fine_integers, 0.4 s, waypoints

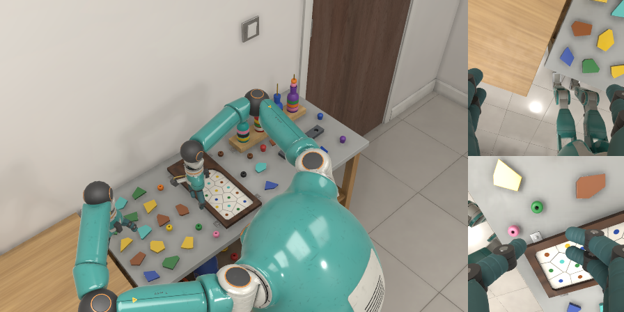R 428 -93 139, 0 0 -100, 78 -62 0, 41, tips 0 -30 145, 12 28 146, -12 29 146. L 476 240 253, 0 0 -100, 0 -100 0, 126, tips 0 75 145, 12 -74 147, -12 -74 147. Base. Camera -272 726 1434, 39 -58 -71, -86 -51 -4
42762,-9331,13884,-28263,-13667,-49,4126,0,-2969,14541,1151,2842,14626,-1151,2892,14601,47559,24014,25256,31407,20,-23,12610,0,7514,14545,1152,-7403,14656,-1151,-7403,14656,0,0,0

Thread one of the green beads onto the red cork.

42557,-6539,6002,-28233,-13643,-69,4143,0,-2979,14538,1151,2853,14619,-1151,2904,14595,47567,24005,25221,31400,21,-32,12610,0,7514,14544,1152,-7403,14656,-1151,-7403,14656,0,2,-1
